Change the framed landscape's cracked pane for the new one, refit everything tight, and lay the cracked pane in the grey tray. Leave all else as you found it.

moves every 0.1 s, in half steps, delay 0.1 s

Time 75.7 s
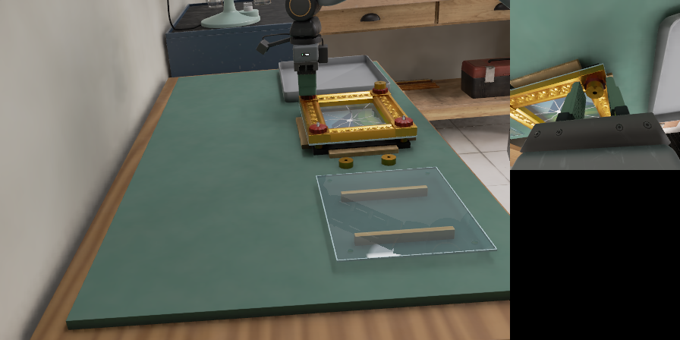C524 R526593555501600499512501599031e603520528

hold
hold
R500500500500474500500
R500500500500430500500
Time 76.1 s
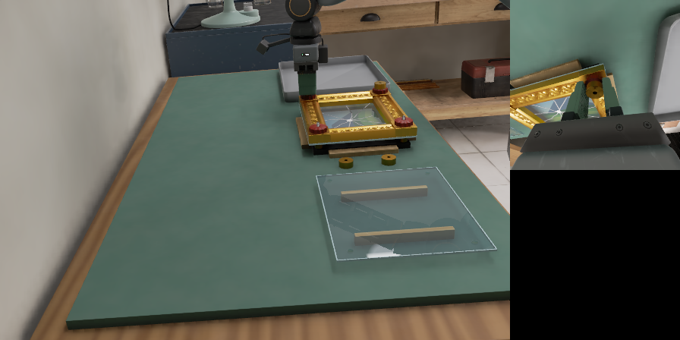C524 R526593555501600499510501600026e603520528

R500500500500400500500
R500500500501390501500
R500500500501390501500
R500500500500390500500
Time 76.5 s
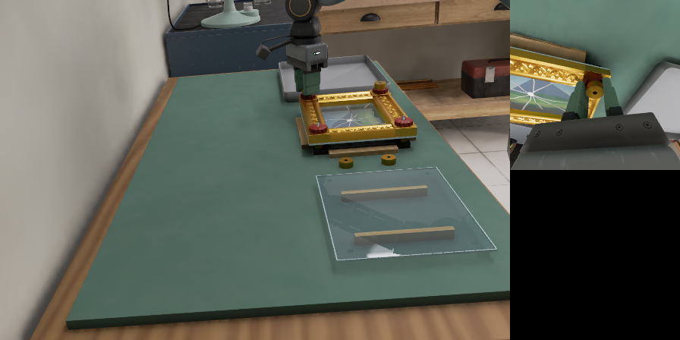C524 R526593555501600499440501580025e603520528

R499500501500390500500
R499500501501390501500
R499500501501390501500
R500500500501390501500
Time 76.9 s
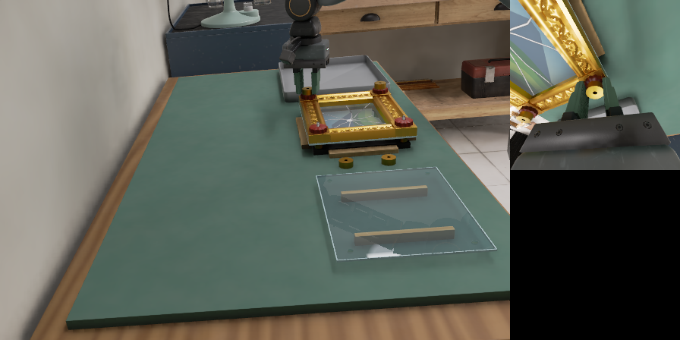C524 R526593555501600499400501509025e603520528

R500500500500392500500
R500500500500392500500
R499500501500390500500
R499500501500390500500
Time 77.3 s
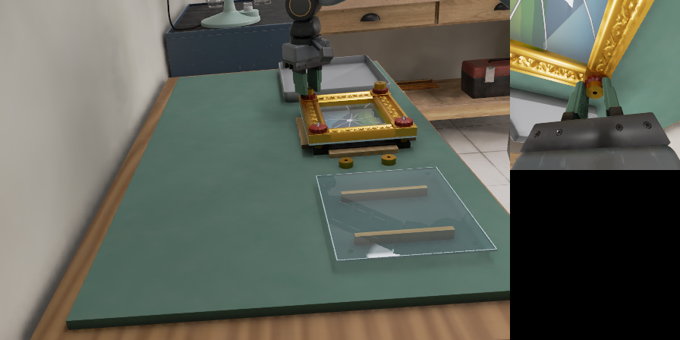C524 R526593555501600499434500425025e603520528

R499500501500390500500
R500500500500392500500
R500500500500390500500
R500500500500390500500
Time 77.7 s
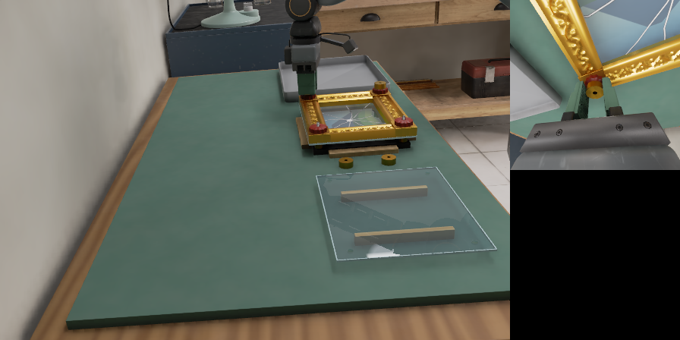C524 R526593555501600499500499400025e603520528

R500500500500390500500
R500500500500392500500
R500500500500390500500
R500500500500390500500
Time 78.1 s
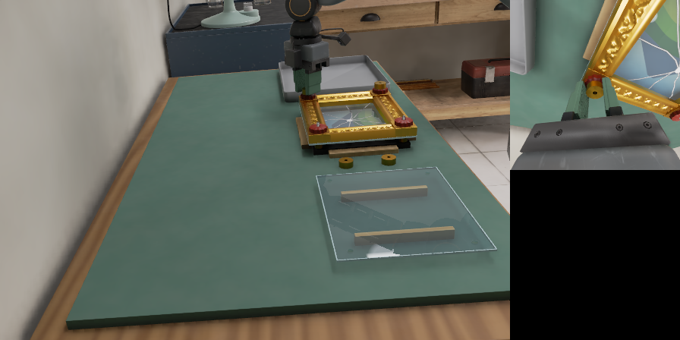C524 R526593555501600499574499433025e603520528

R500500500500392500500
R500500500500390500500
R500500500500392500500
R500500500500390500500
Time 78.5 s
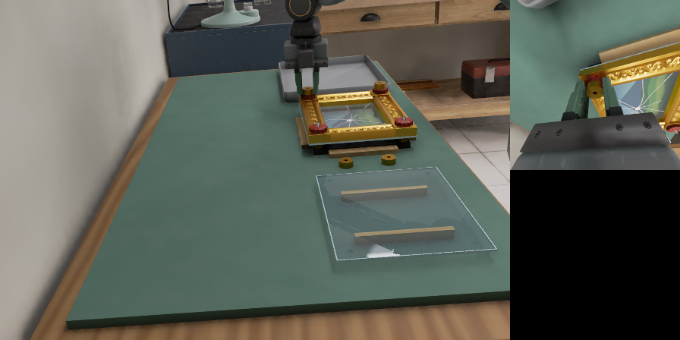C524 R526593555501600499598499520025e603520528

R500500500500390500500
R500500500500390500500
R500500500500416500510
R500500500500460500505
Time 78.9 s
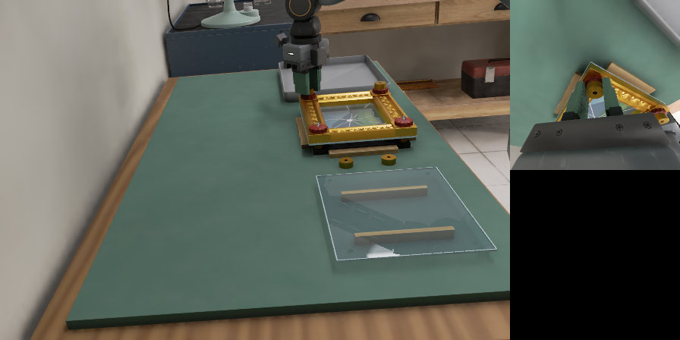C524 R526593555501600499562500579025e603520528

hold
hold
hold
hold
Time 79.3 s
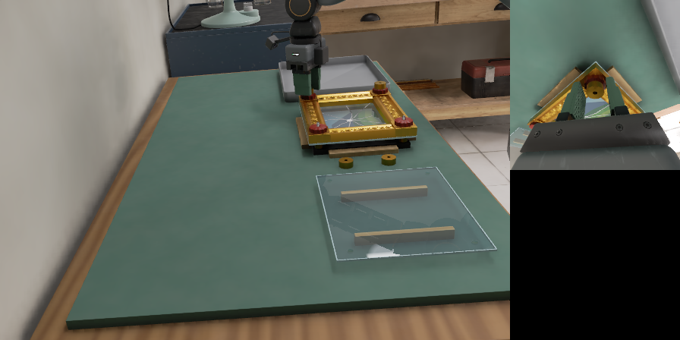C524 R526593555501600499553500585033e603520528

hold
hold
R500500500500550500500
R500500500500598500500
R500500500500616500500
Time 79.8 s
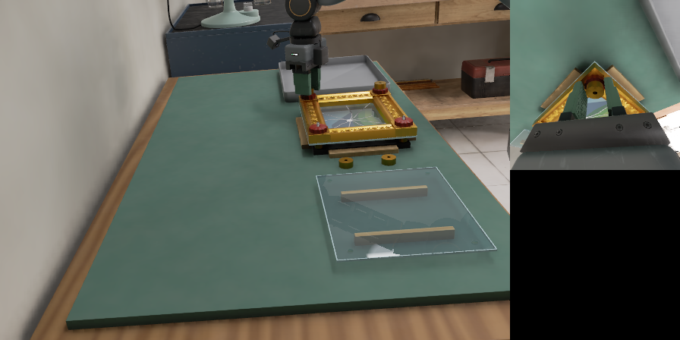C524 R526593555501600499573500568030e603520528

R500500500500618500500
R500500500500618500500
R500500500500616500500
R500500500500618500500
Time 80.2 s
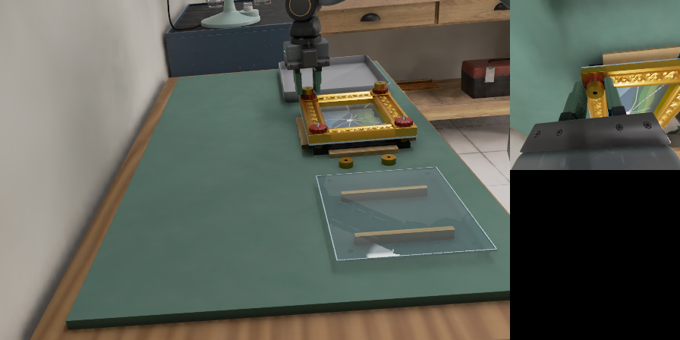C524 R526593555501600499599499486030e603520528

R500500500500618500500
R500500500500618500500
R500500500500620500500
R500500500500620500500
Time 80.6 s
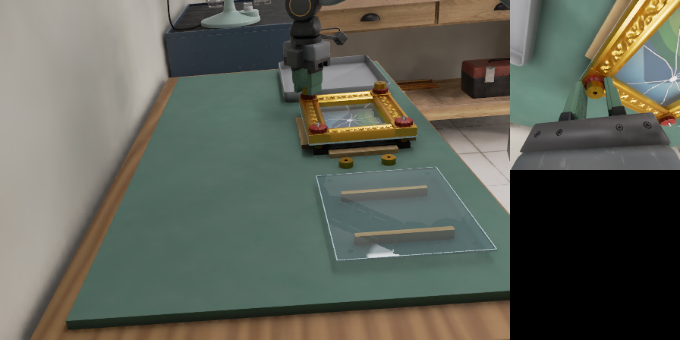C524 R526593555501600500550499414030e603520528

R500500500500616500500
R500500500500616500500
R500500500499618501500
R500500500499618501500
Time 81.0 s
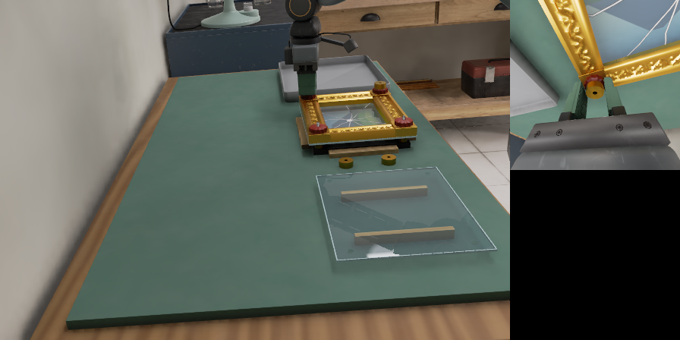C524 R526593555501600500465500407030e603520528

R500500500500620500500
R500500500500618500500
R500500500500616500500
R501500501500618500500
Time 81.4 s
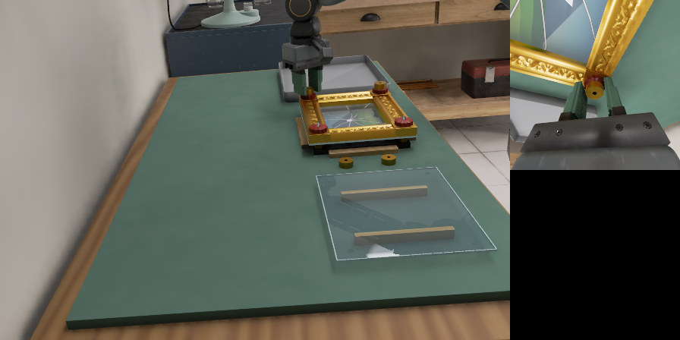C524 R526593554500600500405500470030e603520528

R500500500500618500500
R500500500499618501500
R500500500499618501500
R500500500500618500500
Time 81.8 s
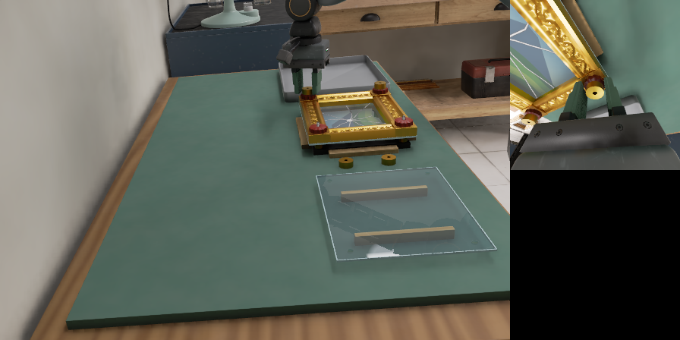C524 R526593555500600499417501556030e603520528

R500500500500618500500
R500500500500618500500
R500500500500608500469
R500500500500570500500
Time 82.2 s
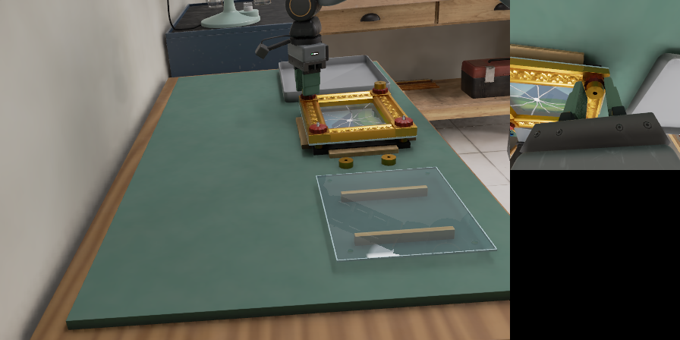C524 R526593555501600500491501600030e603520528

hold
hold
hold
R500500500500500500500
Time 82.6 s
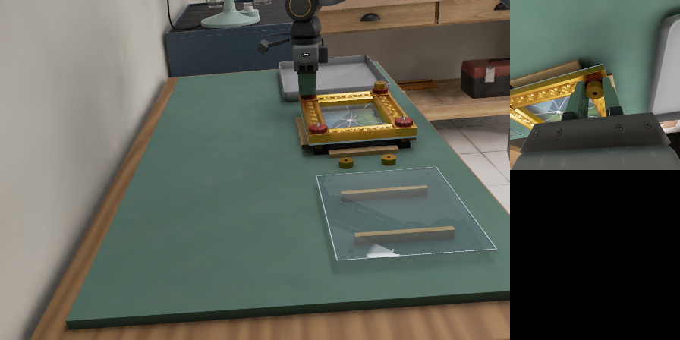C524 R526593555501600500511500599026e603520528

R500500500500492500500
R500500500500450500500
R500500500500406500500
R500500500500388500500
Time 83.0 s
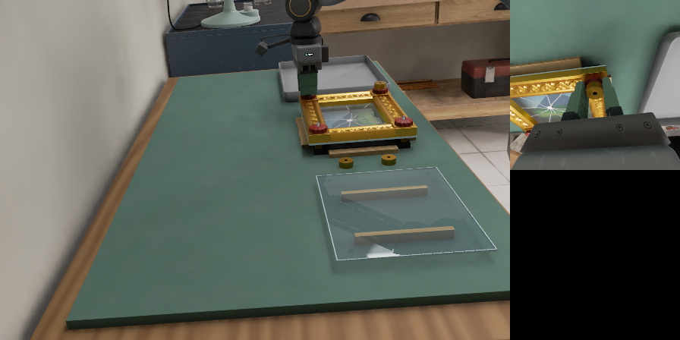C524 R526593555501600499474501597026e603520528

R500500500500382500500
R500500500500380500500
R500500500500384500500
R500500500500382500500
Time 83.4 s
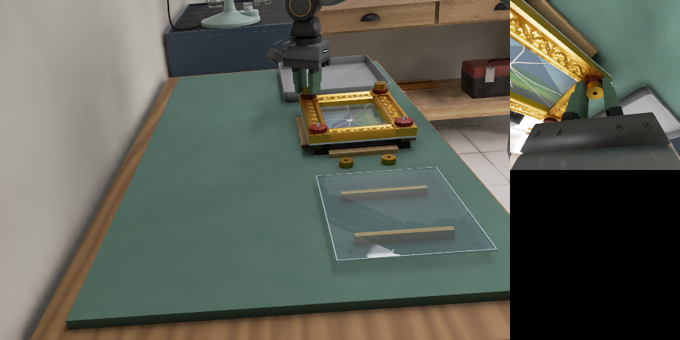C524 R526593554501600499409501541026e603520528

R499500501500382500500
R499500501500382500500
R499500501500382500500
R499500501500384500500
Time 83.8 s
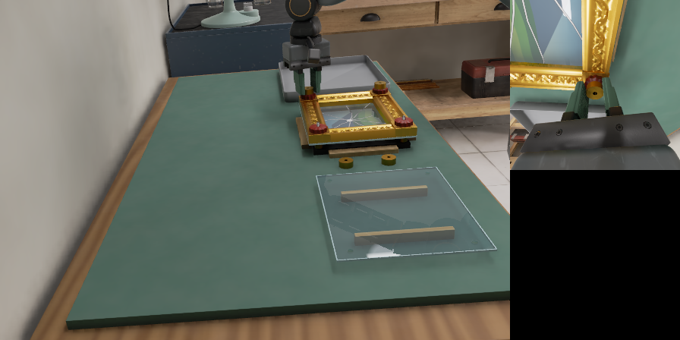C524 R526593554501600499411500454026e603520528

R499500501500382500500
R499500501500380500500
R499500501501382501500
R499500501501382501500
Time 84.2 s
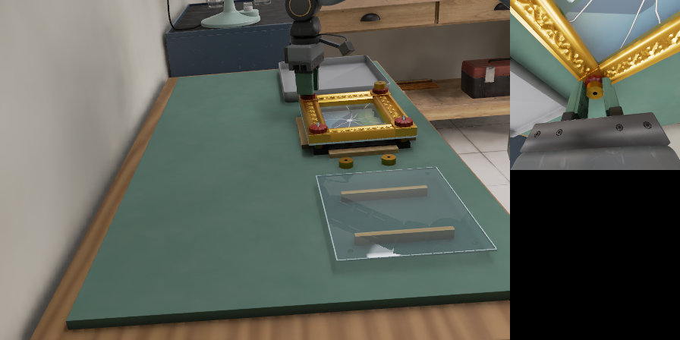C524 R526593555501600499481499402026e603520528

R499500501500382500500
R499500501500382500500
R499500501500382500500
R500500500500380500500
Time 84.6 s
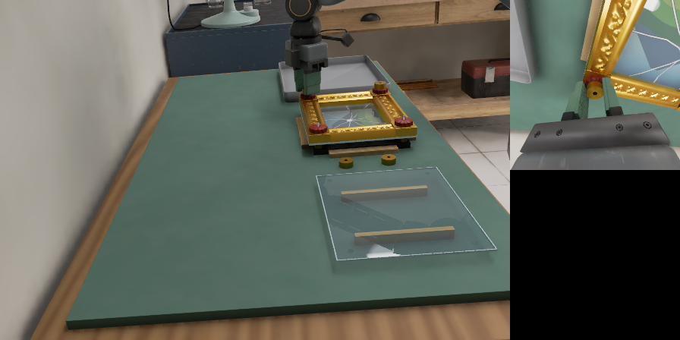C524 R526593555501600499564499424026e603520528

R500500500500380500500
R500500500500384500500
R500500500500382500500
R500500500500382500500
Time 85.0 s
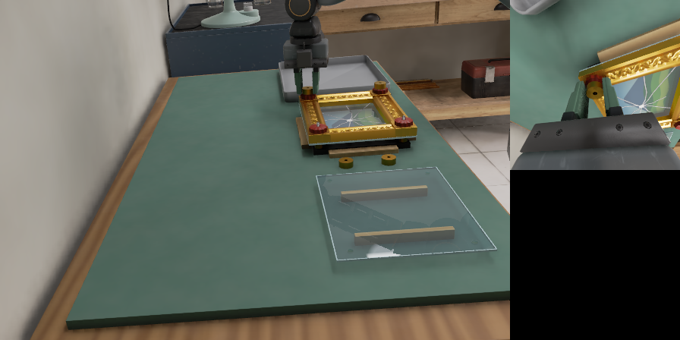C524 R526593555501600499600499504026e603520528

R500500500500384500500
R500500500500384500500
R500500500500388500510
R500500500500430500505
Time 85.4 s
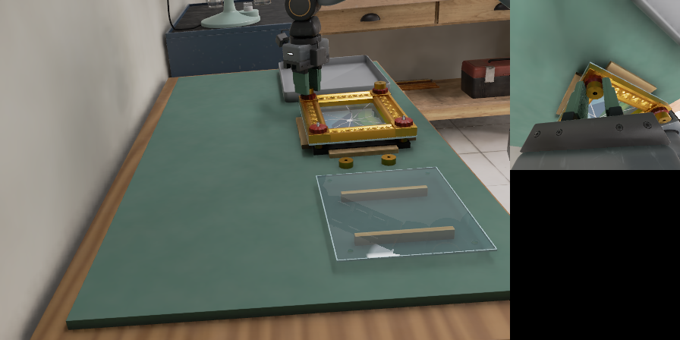C524 R526593555501600499561500579026e603520528

hold
hold
R500502500500500500500
hold
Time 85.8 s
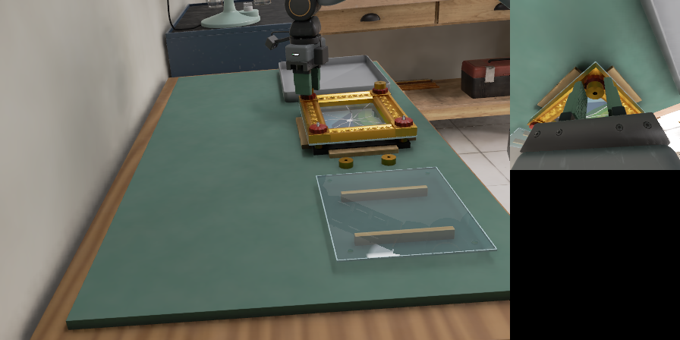C524 R526593555501600499553500585031e603520528

R500500500
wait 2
R500500500500550500500
R500500500500600500500
R500498500500616500500
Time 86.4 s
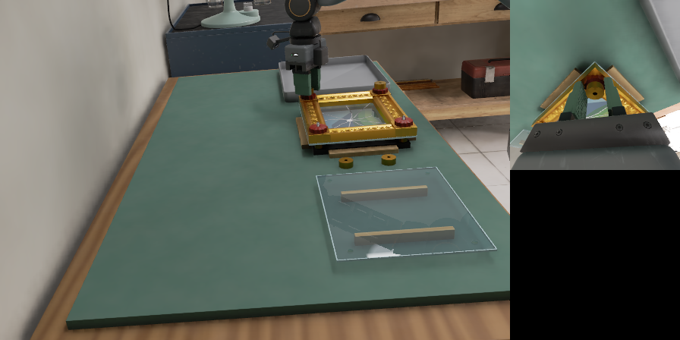C524 R526593555501600499580500560031e603520528

R500498500500618500500
R500500500500618500500
R500500500500618500500
R500500500500618500500
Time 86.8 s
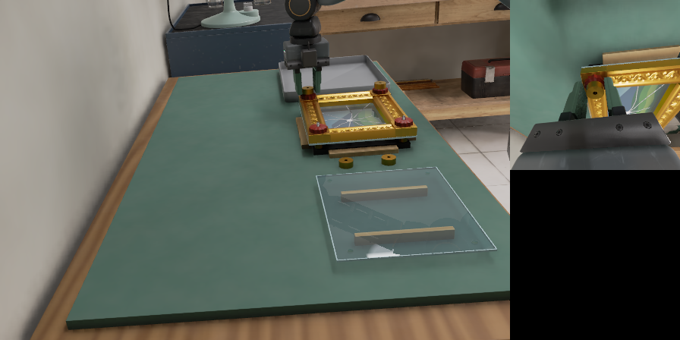C524 R526593555501600499599499486031e603520528

R500500500500618500500
R500500500500618500500
R500498500500616500500
R500498500500616500500
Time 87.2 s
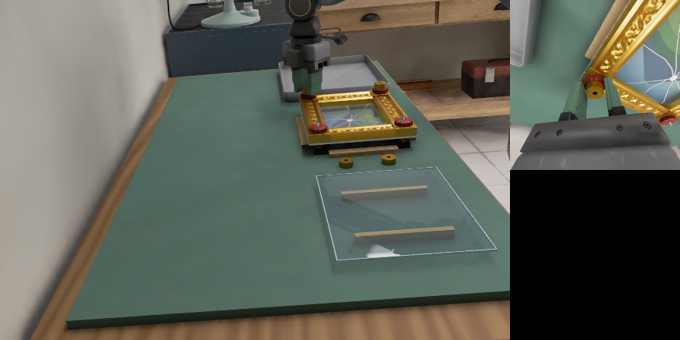C524 R526593555501600499550499414031e603520528

R500500500500618500500
R500500500500618500500
R500500500500618500500
R500500500500620500500
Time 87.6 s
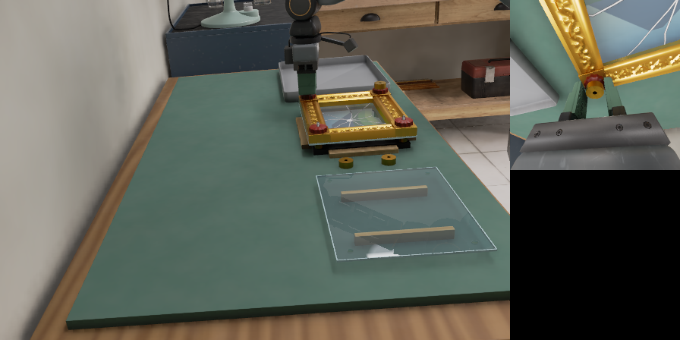C524 R526592555501600500465500407031e603520528

R500500500500618500500
R500500500500618500500
R500498500499618501500
R500498500499618501500
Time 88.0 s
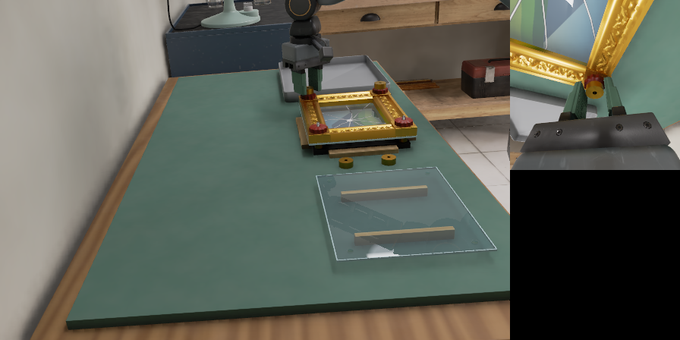C524 R525592554501600499402500480031e603520528

R501500501500618500500
R500500500500618500500
R500500500500618500500
R500498500500618500500
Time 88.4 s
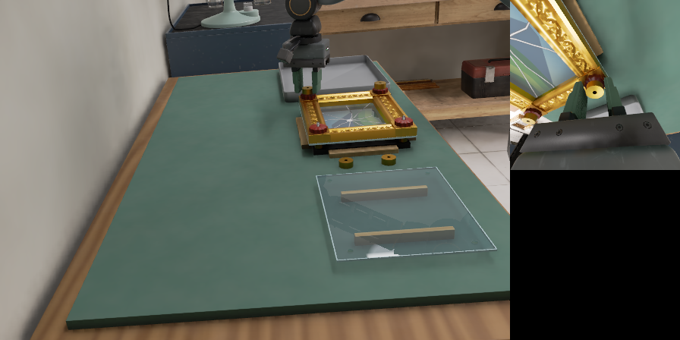C524 R526592555500600499424501564031e603520528

R500500500500618500500
R500500500500618500500
R500500500500608500469
R500500500500568500500
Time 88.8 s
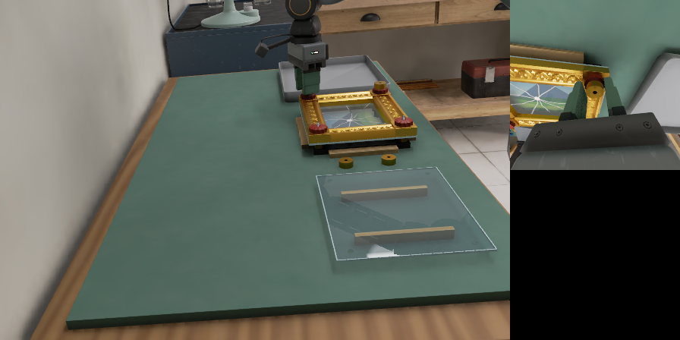C524 R526592555501600500501500600031e603520528

R500500500500524500500
hold
hold
hold
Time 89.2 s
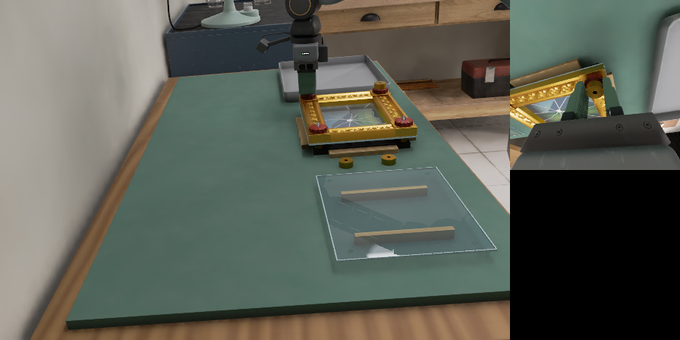C524 R526592555501600500512500599026e603520528

R500500500500490500500
R500500500500450500500
R500500500500406500500
R500500500500386500500
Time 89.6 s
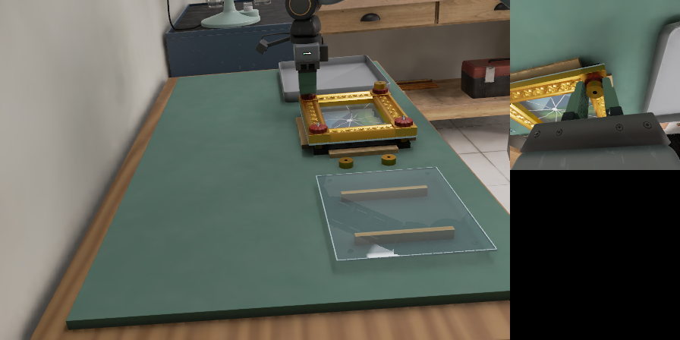C524 R526592555501600500485501599025e603520528

R500500500500382500500
R500500500500382500500
R500500500500382500500
R500500500500382500500
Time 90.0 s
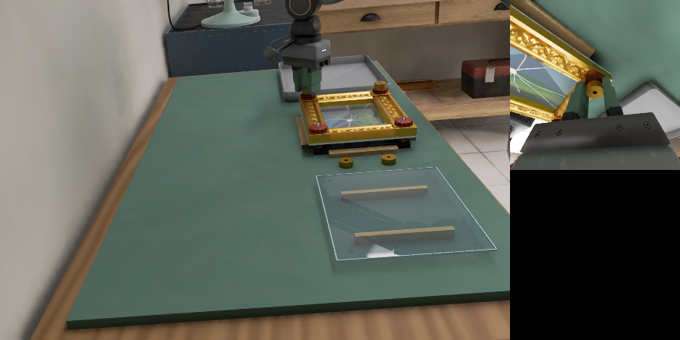C524 R526592555501600499414501550025e603520528

R500500500500382500500
R500500500500382500500
R499500501500382500500
R499500501500382500500
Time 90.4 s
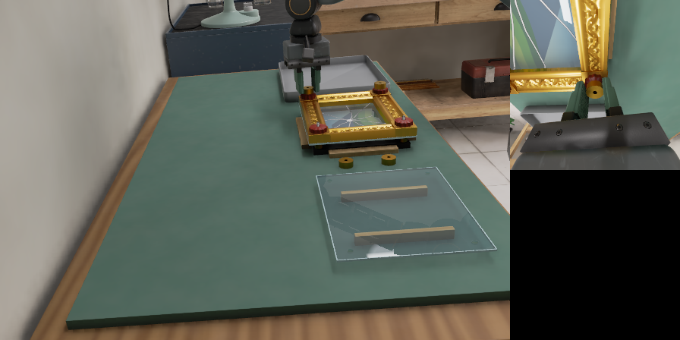C524 R526592555501600499407500464025e603520528

R499500501500382500500
R499500501500380500500
R499500501500382500500
R499500501500382500500
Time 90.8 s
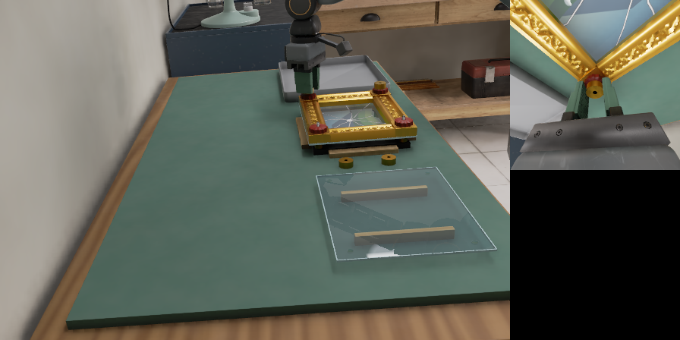C524 R526592555501600499471499404025e603520528

R499500501501384501500
R499500501501384501500
R500500500500380500500
R500500500500380500500
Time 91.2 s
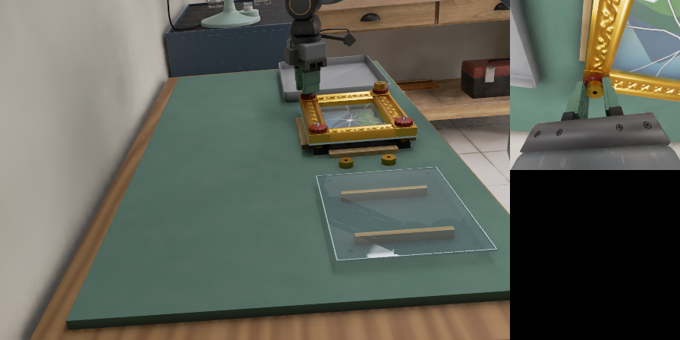C524 R526592555501600499556499417025e603520528

R500500500501382501500
R500500500500382500500
R500500500500384500500
R500500500501382501500
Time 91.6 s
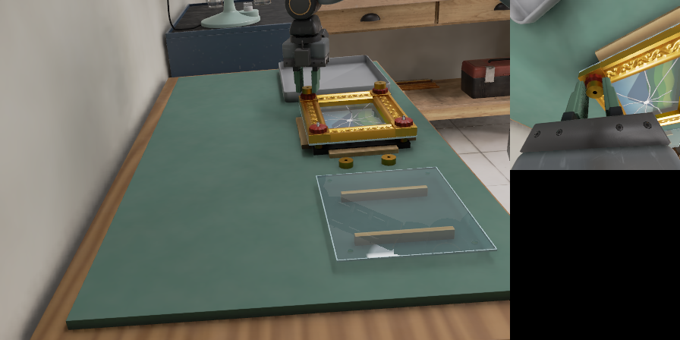C524 R526592555501600499600499492025e603520528

R500500500500382500500
R500500500500382500500
R500500500500390500510
R500502500500432500505
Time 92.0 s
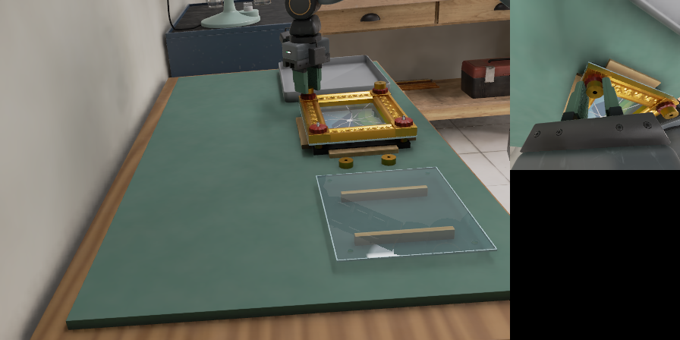C524 R526592555501600499569500573025e603520528

hold
R500502500500496500500
hold
hold
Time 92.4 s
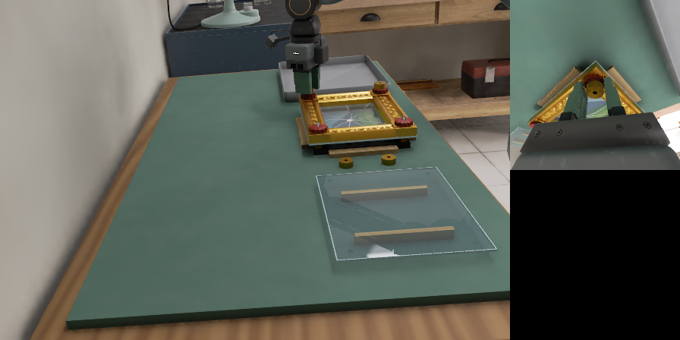C524 R526592555501600499552500585030e603520528

hold
hold
R500498500500550500500
R500498500500600500500
R500500500500618500500
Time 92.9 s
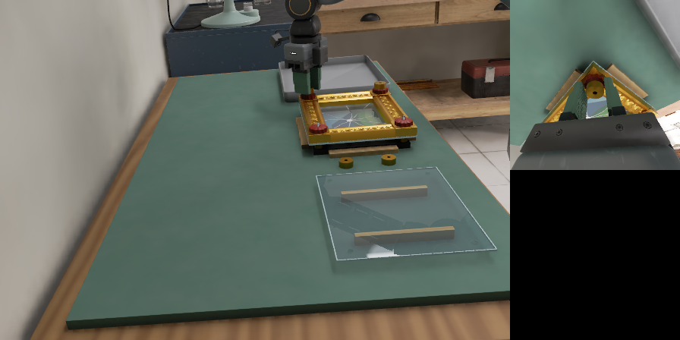C524 R526592555501600499580500560030e603520528

R500500500500618500500
R500500500500618500500
R500500500500620500500
R500500500500618500500
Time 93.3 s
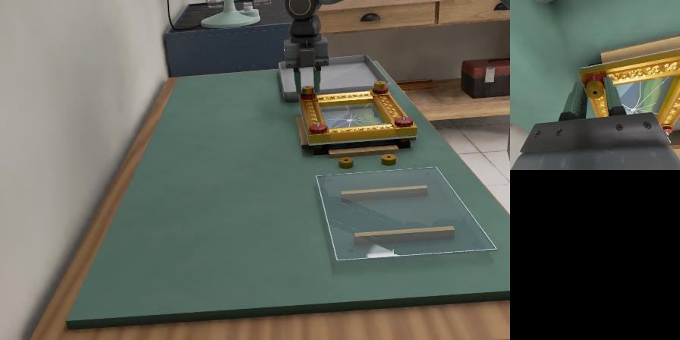C524 R526592555501600499593499464030e603520528

R500500500500616500500
R500500500500618500500
R500500500500618500500
R500500500500618500500
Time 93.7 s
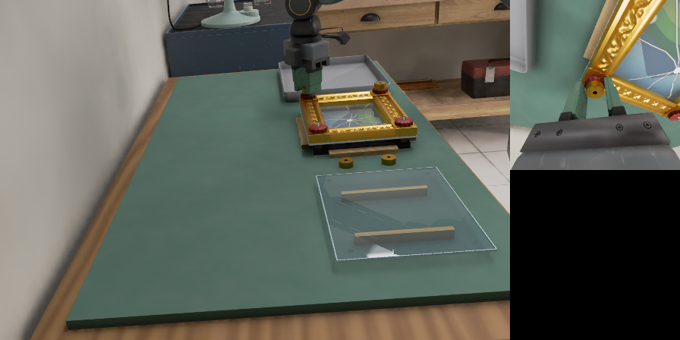C524 R526592555501600500541499409030e603520528

R500500500500618500500
R500500500500618500500
R500500500500618500500
R500500500499618501500
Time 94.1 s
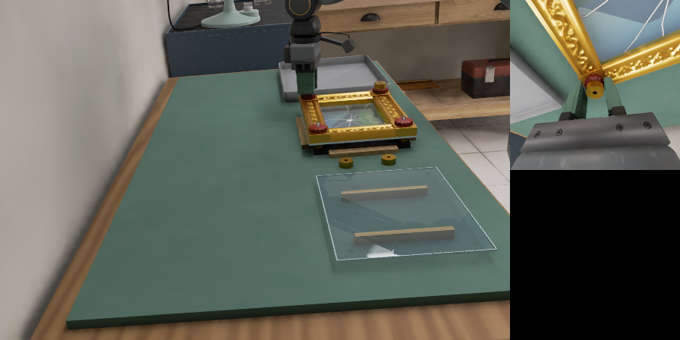C524 R526592555501600500454500411030e603520528

R500500500499618501500
R501500501500618500500
R500500500500618500500
R500500500500618500500
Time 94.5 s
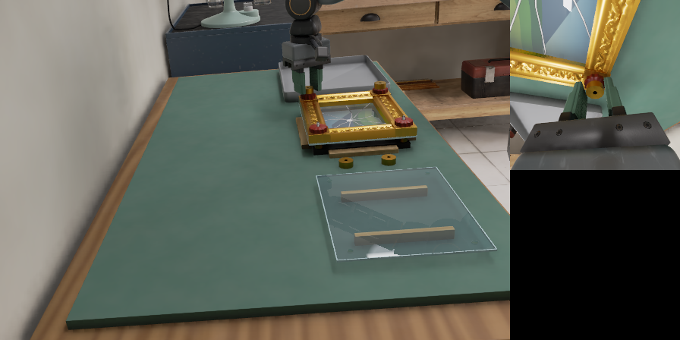C524 R526592555500600499402500481030e603520528

R500500500500618500500
R500500500500618500500
R500500500500618500500
R500500500500616500500
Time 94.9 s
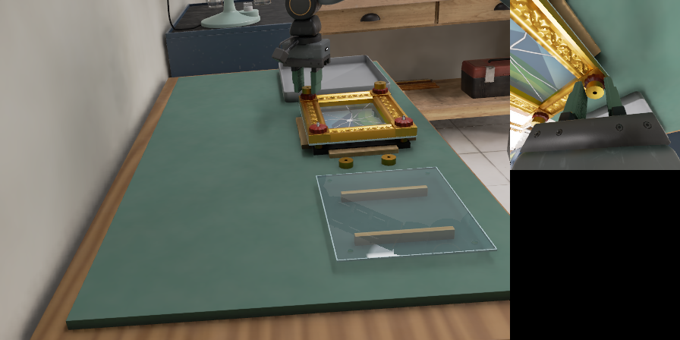C524 R526592555501600500423501564030e603520528

R500500500500618500500
R500500500500620500500
R500500500500610500469
R500500500500568500500
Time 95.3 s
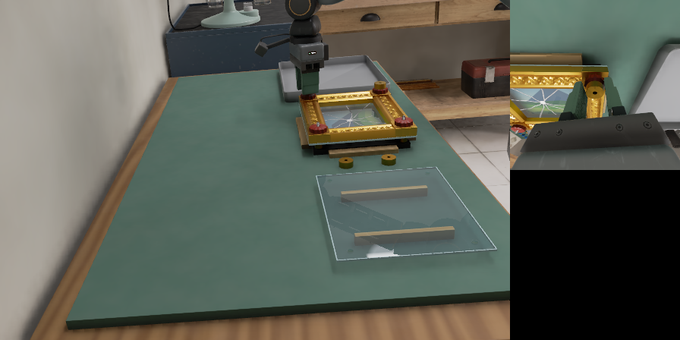C524 R526592555501600499500501600030e603520528

R500498500500524500500
hold
hold
hold
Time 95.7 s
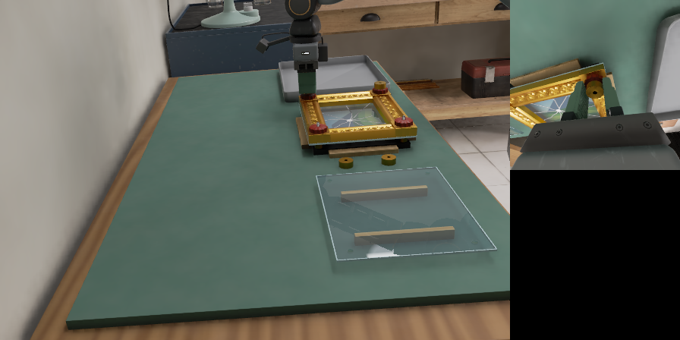C524 R526592555501600499511500599026e603520528

R500500500500492500500
R500500500500450500500
R500500500500406500500
R500500500500386500500
